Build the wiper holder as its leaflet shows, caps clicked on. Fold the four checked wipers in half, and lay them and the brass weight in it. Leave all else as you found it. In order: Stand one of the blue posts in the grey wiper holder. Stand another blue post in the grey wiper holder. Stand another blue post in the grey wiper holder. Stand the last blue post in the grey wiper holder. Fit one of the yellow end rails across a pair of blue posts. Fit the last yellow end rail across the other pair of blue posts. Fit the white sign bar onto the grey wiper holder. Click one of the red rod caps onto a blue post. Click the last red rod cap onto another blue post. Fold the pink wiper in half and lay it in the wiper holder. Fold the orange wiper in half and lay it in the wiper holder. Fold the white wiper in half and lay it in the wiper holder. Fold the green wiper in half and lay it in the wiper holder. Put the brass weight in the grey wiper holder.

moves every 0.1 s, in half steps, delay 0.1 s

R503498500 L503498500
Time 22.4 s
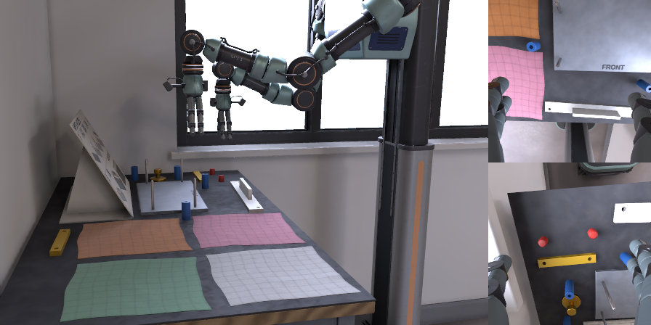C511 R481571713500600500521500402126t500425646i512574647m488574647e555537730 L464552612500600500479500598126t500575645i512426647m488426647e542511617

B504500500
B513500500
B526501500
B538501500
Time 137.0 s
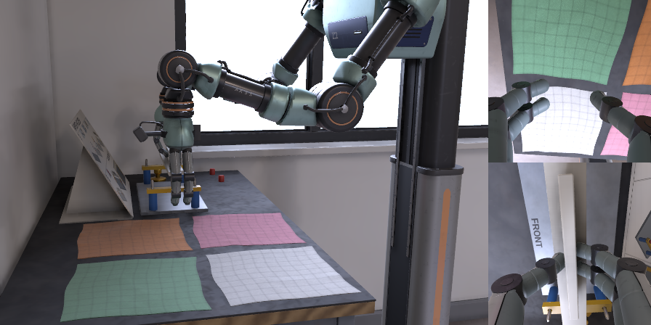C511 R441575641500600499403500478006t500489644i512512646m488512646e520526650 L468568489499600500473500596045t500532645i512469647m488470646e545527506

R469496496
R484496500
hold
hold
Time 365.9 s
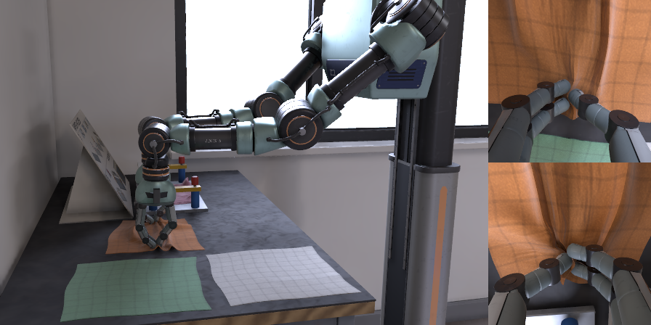C511 R440608575498600495402497479000t500494642i512506643m488508645e514539608 L449607531497600503598503522000t500508647i512493648m488493648e530539531

Lt500487494i500510495m500509495
Lt500475486i500518490m500518490
Lt500466478i500526485m500525485
Lt500468478m500525485
hold
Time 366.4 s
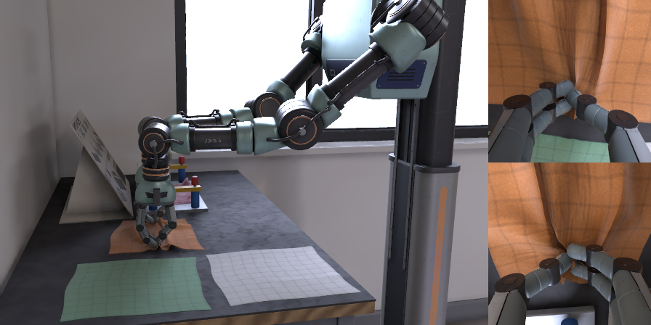C511 R440608575498600495402497479000t500494642i512506643m488508645e514539608 L449607531497600503598503522000t500504645i512496646m488496646e530539531

hold
Lm500524486
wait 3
L504498501
L504494501
L503488503
L503480503
L501478501
L501482501
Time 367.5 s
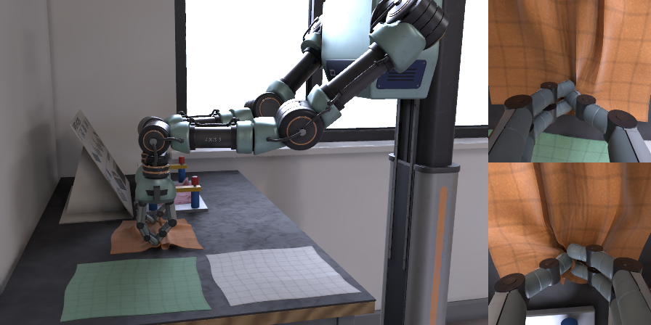C511 R440608575498600495402497479000t500494642i512506643m488508645e514539608 L449605532497600503598502522000t500504645i512497646m488496646e531539532

hold
hold
hold
R503488500 L503488500501500501500
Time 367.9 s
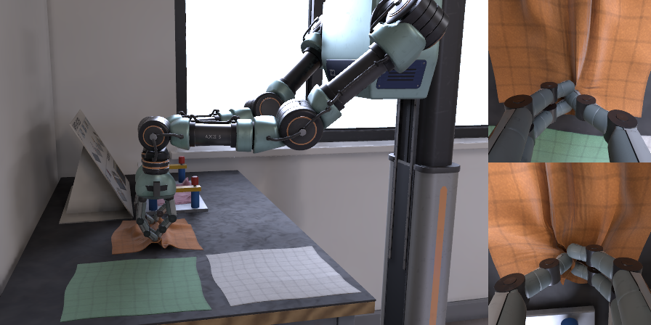C511 R440608575498600495402497479000t500494642i512506643m488508645e514539608 L449604532497600503598502521000t500504645i512497646m488496646e531539532

R503478500 L503480500503500503500
R503468500499500501500 L503470500504502504500
R504462501497500500500 L501464499506502505500
R501454501494500500500 L500456500506500505500
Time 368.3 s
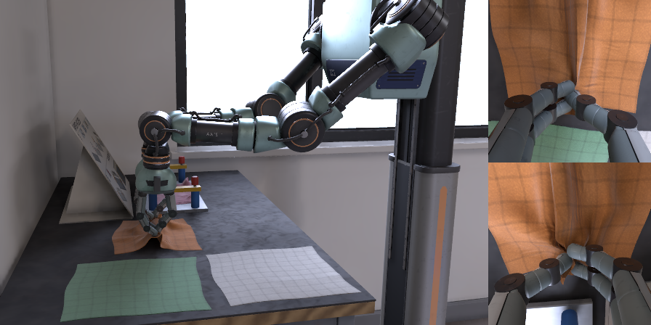C511 R440604575497600495402496479000t500494642i512505643m488508645e515540608 L449599532495600506598504521000t500504645i512497646m488496646e532540532

R500450500492500501500 L500456500504500504500
R499448501492500501500 L500454500504500504500
R499450501493500502500 L499452499504500504500
R497450500495500503500 L499452499504500504500
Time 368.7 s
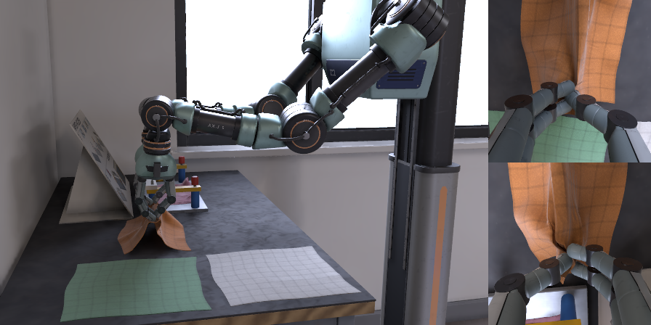C511 R439594575497599489402495479000t500494642i512505643m488508645e516541608 L449590532492599509598506521000t500504645i512497646m488496646e533541532

R499450499496498502500 L499454499504500504500
R496448499494498500500 L496454499
R496450499494498500500 L494454498503500503500
R493454499495500503500 L493456499503500505500
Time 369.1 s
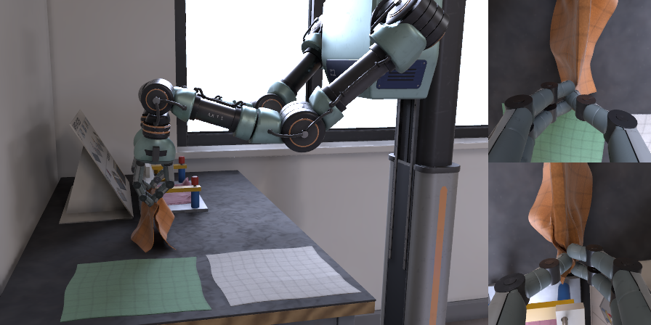C511 R438584574496599485403493478000t500494642i512505643m488508645e515540608 L447581531489599512597508521000t500504645i512497646m488496646e532540532

R489452498496500504500 L490456499502498507500
R489452498498500506500 L489456498499498507500
R484452497496498507500 L486456498499500507500
R484454497496498507500 L484458497501500508500
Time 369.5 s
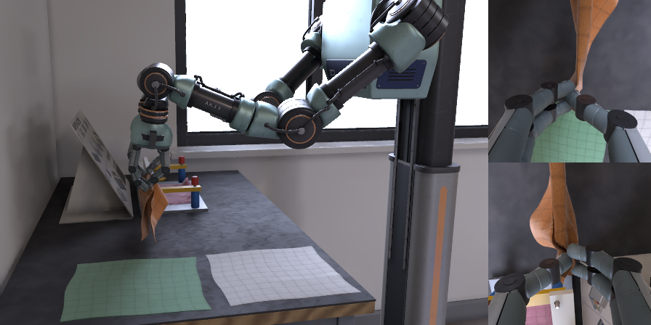C511 R436574574492598483403489478000t500494642i512505643m488508645e513538608 L445573531485598512597512522000t500504645i512498646m488496646e530538531

R481454497496500507500 L483458495501500508500
R481456497496500507500 L486460495499500507500
R481454497496500507500 L484460497499500507500
R481454497498500509500 L483458495501500508500t500471480
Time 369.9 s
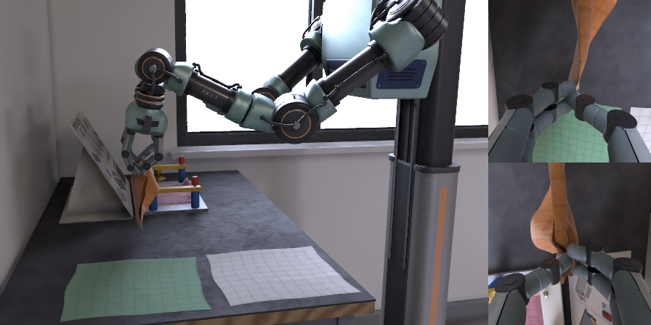C511 R431566573488597480404483478000t500494642i512505643m488508645e511535608 L441564530480597512596517522000t500503645i512498645m488497646e527536531

R480454496498500509500 L483456495501500508500
R483458495496498507500 L487460497499500507500
R486460498498498506500 L489464498499500507500
R490468499498500506500 L490470499
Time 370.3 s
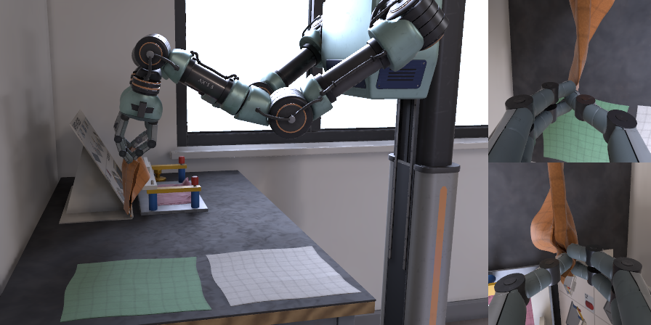C511 R427557572483596478405478478000t500494642i512505643m488508645e508532608 L437556529475596512595522522000t500503645i512498645m488497646e525532530

R493476499499500504500 L493478499499500504500
R496486499 L499488499
L500492500
hold
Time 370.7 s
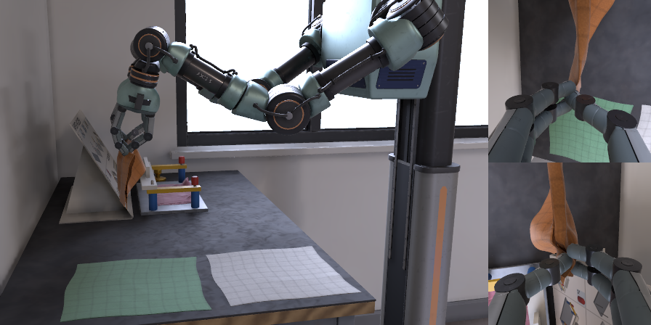C511 R425553572481595477406476478000t500494642i512505643m488508645e506530607 L435553529472595512594525522000t500503645i512498645m488497646e524531530

hold
hold
hold
hold
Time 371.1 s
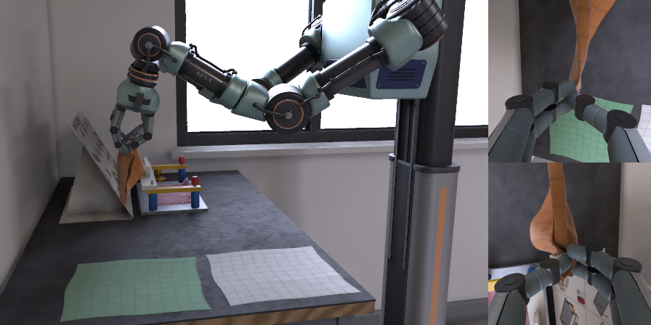C511 R425553572481595477406475478000t500494642i512505643m488508645e506529608 L435553529472595512594525522000t500503645i512498645m488497646e523530529

hold
hold
hold
hold
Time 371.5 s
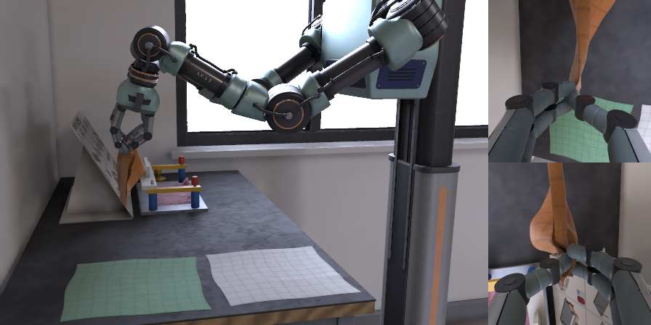C511 R425553572481595477406475478000t500494642i512505643m488508645e506529608 L435553529472595512594525522000t500503645i512498645m488497646e523530530

hold
B499498500
B495491500
B491481500
L505496507 B486471500
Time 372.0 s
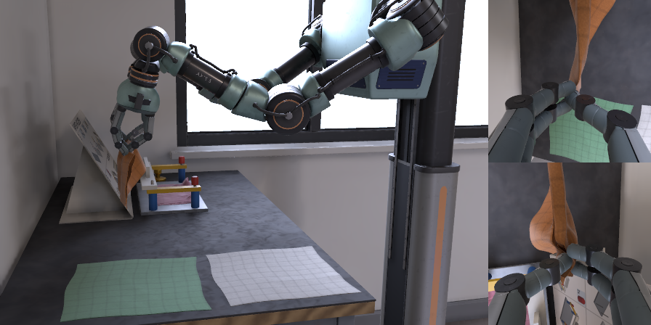C511 R425553572481596478406476478000t500494642i512505643m488508645e506529609 L435553530472595512594525522000t500503645i512498645m488497646e524530531

B482463499
B477456499
B474449499
B471443500
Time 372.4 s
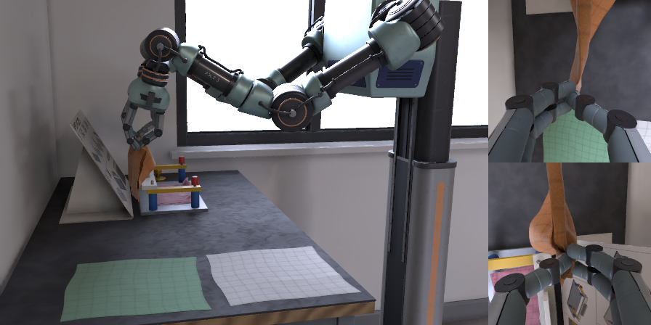C511 R429553589480595477406475478000t500494642i512505643m488508645e510530624 L439553546472595512594525522000t500503645i512498645m488497646e528531546

B470439500
B468437500
B467435499
B467436499
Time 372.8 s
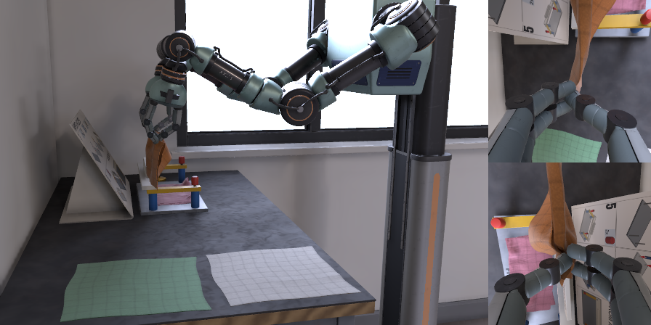C511 R436553615481595478406476478000t500494642i512505643m488508645e517530651 L446553572472595512594525522000t500503645i512498645m488497646e535531573

B468437499
B471441499
B473445499
B476451500
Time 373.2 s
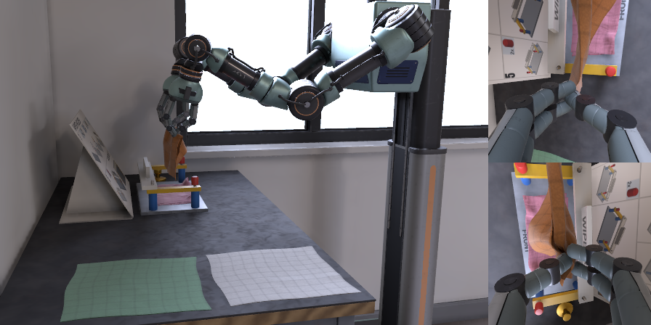C511 R444553644480595477406475478000t500494642i512505643m488508645e525529679 L454552601472595511594525521000t500503645i512498645m488497646e542530600

B479460500
L502498494501500501500 B483467500
B487476499
B493485500
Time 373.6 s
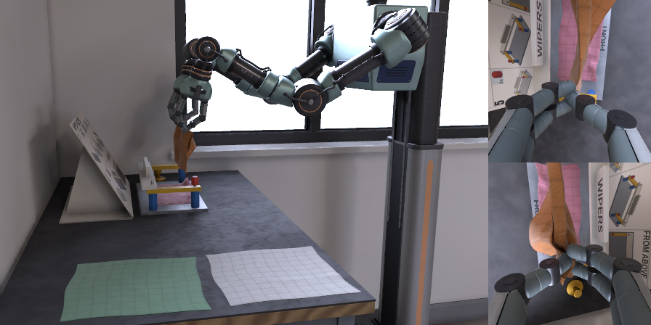C511 R449553663480595477406475478000t500494642i512505643m488508645e530529698 L459553620472595512594525521000t500503645i512498645m488497646e547530620

hold
hold
hold
L504498498
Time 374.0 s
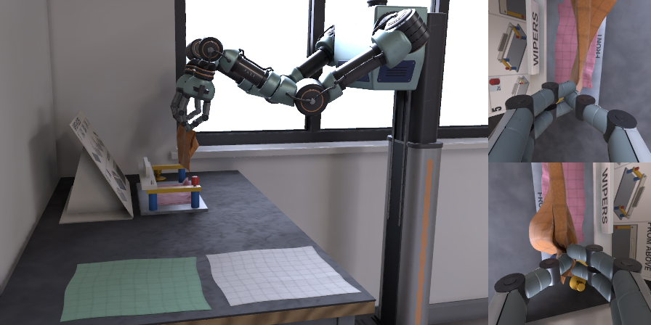C511 R450553667480595477406475478000t500494642i512505643m488508645e531529702 L460553624472595512594525521000t500503645i512498645m488497646e548530623

hold
hold
hold
hold
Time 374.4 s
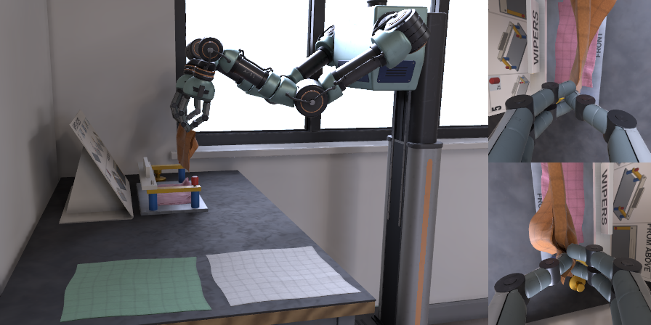C511 R450553666480595477406475478000t500494642i512505643m488508645e531530702 L460553624472595512594525521000t500503645i512498645m488497646e548531624

hold
hold
hold
hold
